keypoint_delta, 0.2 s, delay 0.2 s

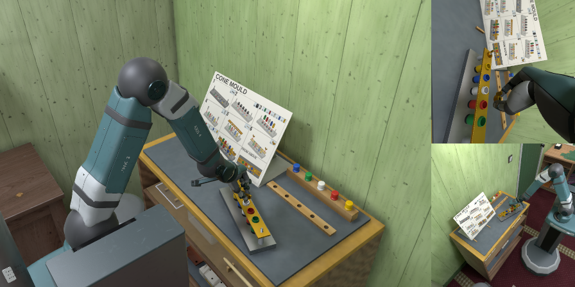R 81 909 943, 39 91 -13, 32 0 95, 4, tips 15 33 124, 16 59 125, 7 45 63. Base. Camera 1918, -1 60 80, 100 1 0

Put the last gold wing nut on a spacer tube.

R540517424490499487494499476t502511497i502488496m500500500 B500500500
